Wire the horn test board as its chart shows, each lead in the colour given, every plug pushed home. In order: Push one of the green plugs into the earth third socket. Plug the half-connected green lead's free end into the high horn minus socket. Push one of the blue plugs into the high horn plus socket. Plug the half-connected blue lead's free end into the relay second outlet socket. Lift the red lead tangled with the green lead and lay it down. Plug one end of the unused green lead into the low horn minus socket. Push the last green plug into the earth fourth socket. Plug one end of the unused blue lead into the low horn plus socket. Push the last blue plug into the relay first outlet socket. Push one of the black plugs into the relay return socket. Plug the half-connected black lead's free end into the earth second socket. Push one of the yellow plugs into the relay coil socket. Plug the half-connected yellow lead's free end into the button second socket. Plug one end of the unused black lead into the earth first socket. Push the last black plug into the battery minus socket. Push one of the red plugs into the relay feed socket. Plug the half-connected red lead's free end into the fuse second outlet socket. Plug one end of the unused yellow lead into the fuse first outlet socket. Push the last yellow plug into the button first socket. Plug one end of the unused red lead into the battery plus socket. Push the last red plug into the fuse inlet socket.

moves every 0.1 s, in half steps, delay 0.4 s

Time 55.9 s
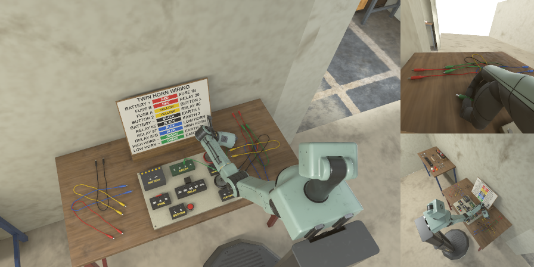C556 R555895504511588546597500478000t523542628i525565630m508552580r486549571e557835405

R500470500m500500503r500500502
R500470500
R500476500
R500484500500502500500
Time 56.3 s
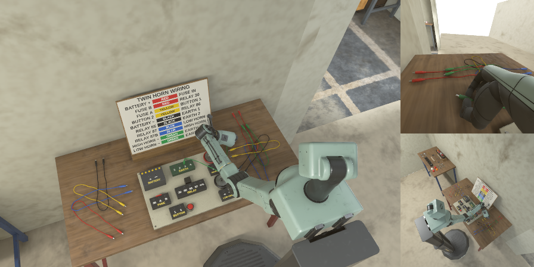C556 R555891504511588546597500478000t523542628i525566631m508553578r486551569e557835405

hold
hold
R500500500
hold
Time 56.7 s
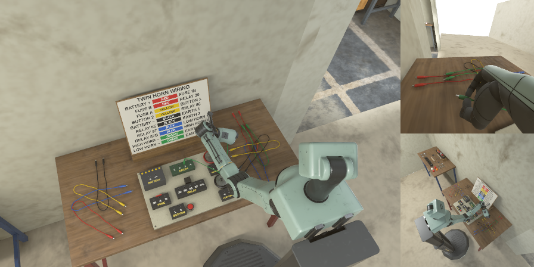C556 R555886504511588546597500477000t523542628i525566631m508553580r486550571e557835405

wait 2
R500496496498494501500t501504499i501496498
R498490492494488501500m500501498r500500499
R496482484488478502500t501505498r500501498
R495474478483468502500t500505498i501495498m500501497
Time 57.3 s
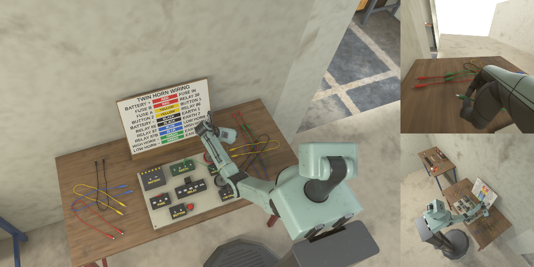C556 R555885504511588546597500477000t523542628i525566631m508553580r486550571e557835405

R493468470479460499500r500501498
R492462468477456499500t500506498i501494497
R490462467475452495500t501507497m500500499
R489464465474452493500i501493496
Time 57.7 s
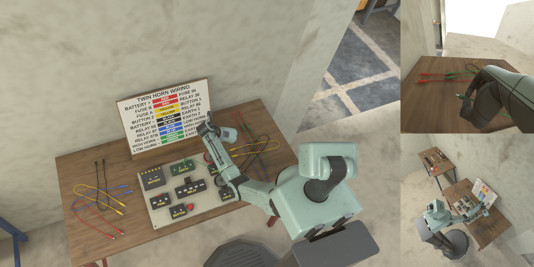C556 R554882501503592539600500493000t523542628i525565631m508554578r486551569e560839400

R486470460475452491500t501508496i501492495
R485476454477452490500t501509496i502491495
R483484446477452487500
R479490441478452484500
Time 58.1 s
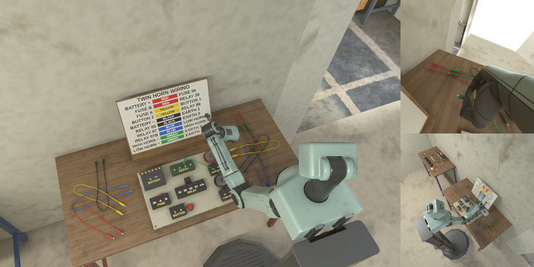C556 R551874492495598521596499528000t523542629i525565631m508554576r486552568e563843394

R477496438480452483500t501509495
R478500439482452482500
R480500445483452480500
R482498453484452479500t500508496i500492495r500500499
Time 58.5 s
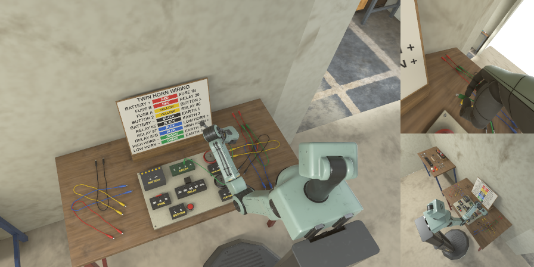C556 R548870480501600503579497561000t523543629i526565631m508554576r486552568e564846387

R486498464486454478500t500505498i499495497m500500499
R489496474490454476500t500504498
R491496478492452475500i501496498
R491496478494452476500i501495498
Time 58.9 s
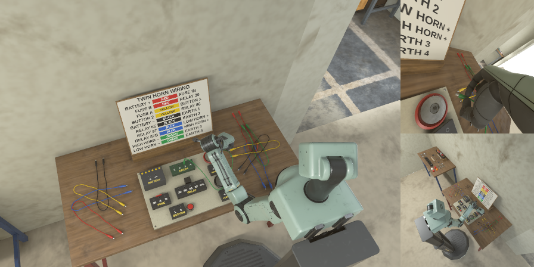C556 R544869467517598494551496586000t523543628i526565631m508554576r486552568e566850378

R491498478496454475500t501506497i501494497
R492498480499454476500t501507497i501493496
R492498480501454477500t501508497
R492500480504456478500t501509496i502492495
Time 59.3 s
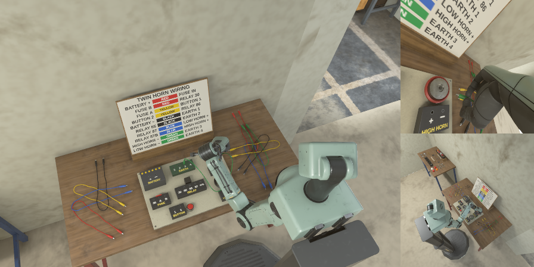C556 R542868462537593498516496599000t523542629i525565631m508554575r486552567e568851372

R493504483506464481500t501510495i502491494
R495512487504472487500
R497522490503482492500t500508496i501492495
R498528496502492495500t500505498i501495497
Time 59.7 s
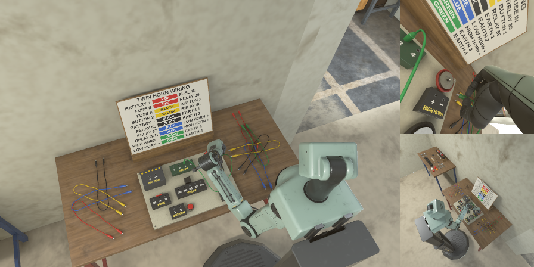C556 R541867458552584514481495598000t523543629i525565631m508554575r486552567e574854363

R499528498t500504498i501496498
R500524500
R500518500m500500501
R500512500
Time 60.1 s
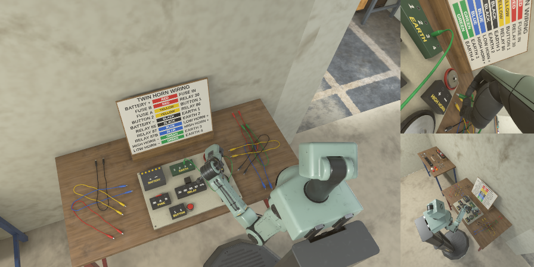C556 R541871457556579525466495594000t523543629i525565631m508554575r486552567e579854357

hold
hold
hold
R504508503500498491500
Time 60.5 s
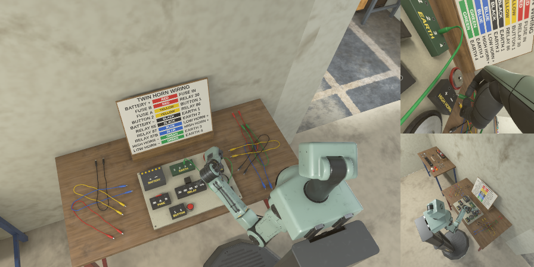C556 R540875457556579525466495594000t523543629i525565631m508554576r486552567e580854357

R506514508501498484500
R506512508501500488500
R504508507
R505506506
R505506504
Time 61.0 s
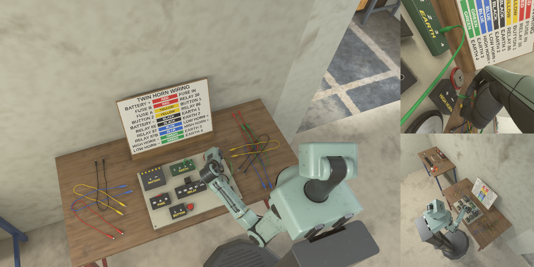C556 R541877457559577525465496594000t523543629i525565631m508554576r486552567e579854357

R502504504
R501504502
hold
hold
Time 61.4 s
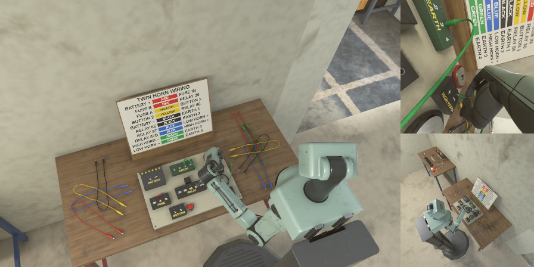C556 R542878459562575525465497594000t523543629i525565631m508554576r486552567e579854357

R495500498502500495500t501505498i501495497
R491500496503500489500t501504498
R488500495505500488500t501505498
R488500495505500488500i501494497
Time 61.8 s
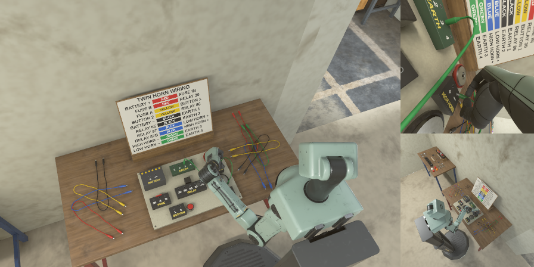C556 R543879459561575525465497594000t523543628i525565631m508554576r486552567e579854357

R488500495504500487500t502507497i501493496
R488502495502500487500t502508497i501492496
R486504494503500489500t502509496
R488504495503500489500t502510496i502491495
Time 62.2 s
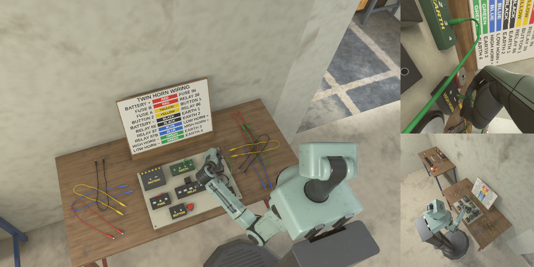C556 R541878458566570527465497594000t523542628i525565631m508554576r486552567e578854358

R492504497503500492500i502490494
R497502499
hold
hold
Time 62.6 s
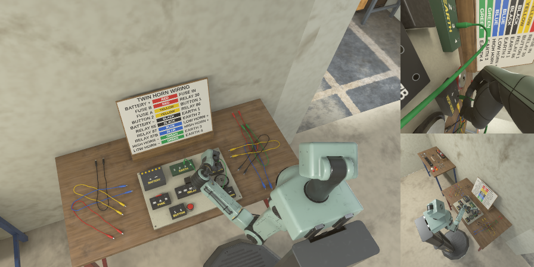C556 R539878457572562529465497594000t523543629i525566631m508554576r486552567e576854359

hold
Rt502515492i503485490m500500501r500500501
R500502500t504522486i505478484
R498502501499500503500t504523486
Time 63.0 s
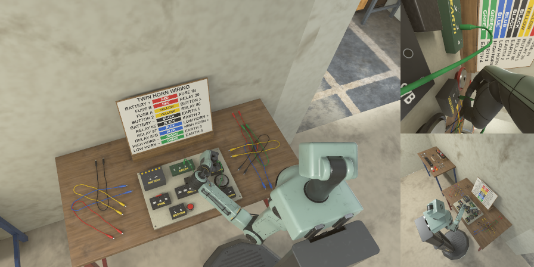C556 R538878457574560530465497594000t523543629i525566631m508554576r486552567e575854359

Rt504524486i505477483m500500499
R498502501501500497500
R500504500503500492500
R501504497502500490500
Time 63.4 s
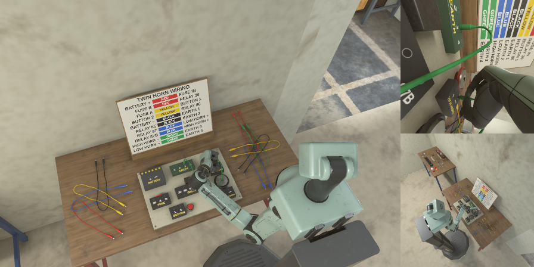C556 R538878457574561530465497594000t523543629i525566632m508554577r486552568e575854359

R504504495503500492500
R505506497
R504506500
R501506502497502504500
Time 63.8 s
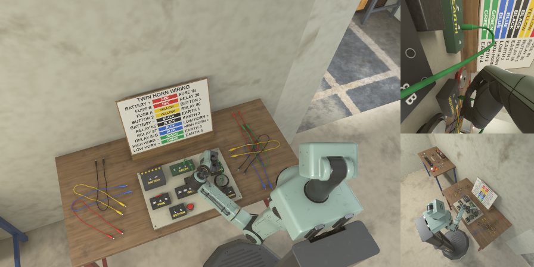C556 R538878457576557531465497593000t523543629i525566632m508554576r486552568e575854359

R502506504497500506500
R501508502497500506500
R501508497497500506500
hold
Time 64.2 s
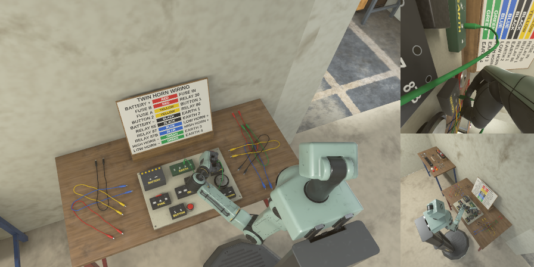C556 R539878457577556531465497594000t523544629i525566632m508554576r486552568e575854359

R500508500
R500508500498500501500
R499508498
hold
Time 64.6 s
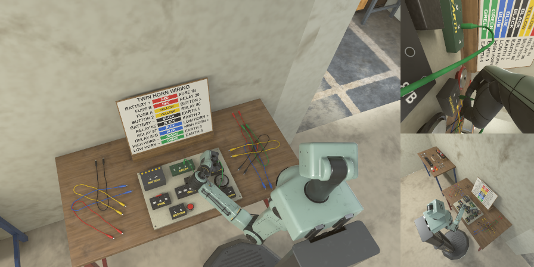C556 R539879457574560530465497594000t523544629i525566632m508554576r486552568e575854359

hold
R499512498
R500516496
R503518496
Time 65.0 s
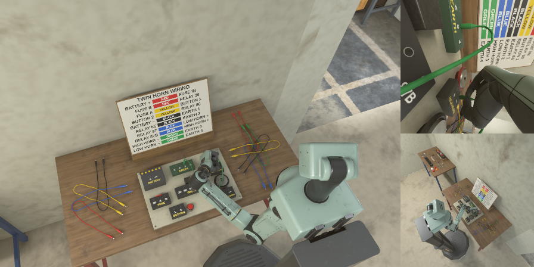C556 R539879457574561530465497594000t523544629i525566632m508554576r486552568e575854359

R502516499
R499520498
R499522498t504523486r500500499
R499522498
